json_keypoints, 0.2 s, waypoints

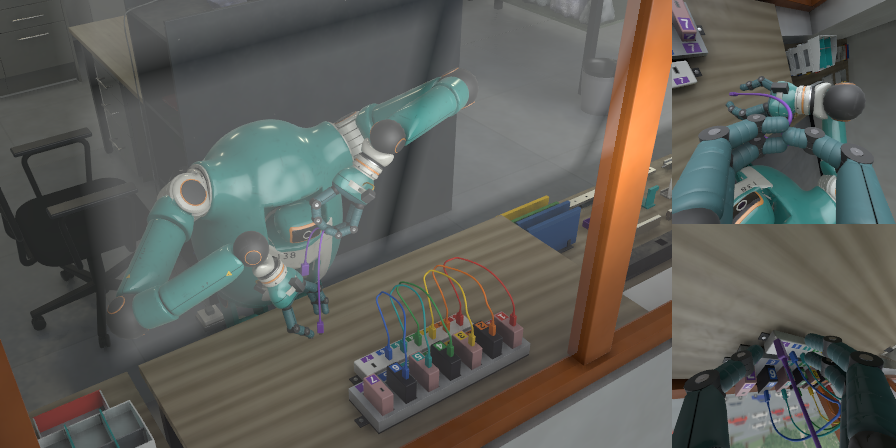R 411 -123 132, 21 45 -87, -55 79 27, 46, tips 0 -32 146, 12 31 146, -12 31 147. L 390 -77 333, 0 -70 -71, -31 -68 67, 0, tips 0 7 129, 12 -4 130, -12 -4 130. Base. Camera 1539 -737 1233, -71 43 -55, 54 84 -4
{"right": {"points": [385.3, -176.7, 235.8, 429.0, -149.0, 122.7, 392.7, -97.1, 140.4], "thumb": [0.0, -32.1, 145.8], "index": [11.5, 30.6, 146.5], "middle": [-11.5, 30.9, 146.7]}, "left": {"points": [389.6, 6.9, 418.1, 386.9, -84.1, 339.3, 393.0, -70.6, 326.0], "thumb": [0.0, 7.0, 129.0], "index": [11.5, -3.7, 130.1], "middle": [-11.5, -3.6, 130.0]}, "base": [0.0, 0.0, 0.000]}

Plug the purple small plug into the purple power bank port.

{"right": {"points": [391.1, -167.9, 229.9, 434.9, -140.0, 116.9, 398.5, -88.3, 134.6], "thumb": [0.0, -31.6, 145.8], "index": [11.5, 30.1, 146.4], "middle": [-11.5, 30.4, 146.7]}, "left": {"points": [389.6, 6.9, 418.2, 386.8, -84.2, 339.4, 393.0, -70.6, 326.1], "thumb": [0.0, -4.2, 120.8], "index": [11.5, 5.8, 124.0], "middle": [-11.5, 5.3, 124.1]}}
